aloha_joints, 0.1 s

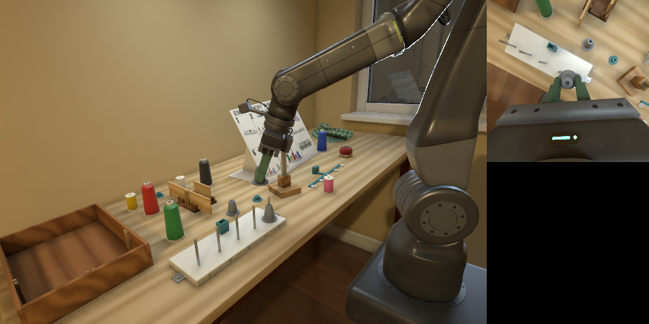R joints -29 3 111 1 46 -4, 399 120 159, 29 18 -94, 54 -84 0, 27. Torso joints 330. Base. Camera -32 606 419, 67 -66 -33, -72 -69 -7
[-0.514, 0.048, 1.943, 0.018, 0.802, -0.063, 0.24, 0.330, 0.000, 0.000, 0.000]

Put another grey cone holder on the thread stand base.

[-0.631, 0.093, 1.909, -0.004, 0.791, -0.003, 0.00, 0.330, 0.000, 0.000, 0.000]
